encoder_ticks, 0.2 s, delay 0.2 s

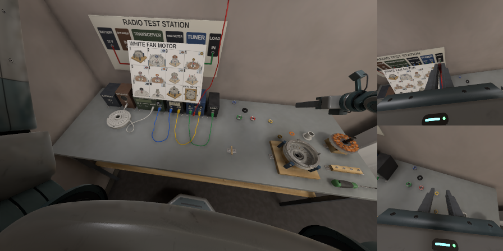R joints 110 79 -119 113 -113 42 34, 645 -467 231, 65 12 -75, 18 -98 0, 37. L joints 132 14 -94 103 -104 86 91, 649 -21 599, 82 1 -57, 1 -100 0, 11. Torso joints 747. Base. Camera 128 15 663, 58 9 -81, 15 -99 0
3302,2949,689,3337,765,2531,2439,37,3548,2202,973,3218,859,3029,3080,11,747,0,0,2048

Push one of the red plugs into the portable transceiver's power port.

3303,2949,689,3339,764,2532,2441,37,3549,2205,974,3221,859,3030,3082,0,747,0,1,2048
